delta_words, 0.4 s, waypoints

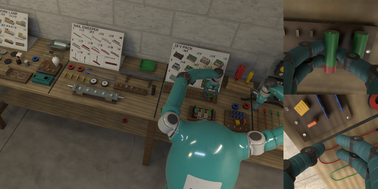R 828 1319 1045, 0 100 0, 61 0 79, 15, tips 0 -17 145, 12 16 147, -12 16 147. L 591 1455 1255, 0 100 -1, 97 0 -22, 14, tips 0 16 145, 12 -15 147, -12 -15 147. Base. Camera 1485, 5 76 65, 100 -6 0

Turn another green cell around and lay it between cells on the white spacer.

R right 1 up 1 tipaway 0 open 1t500499500i500500500m500500500 L left 8 up 35 near 14 ccw 15 close 14t500493498i500505498m500506498 B500500500
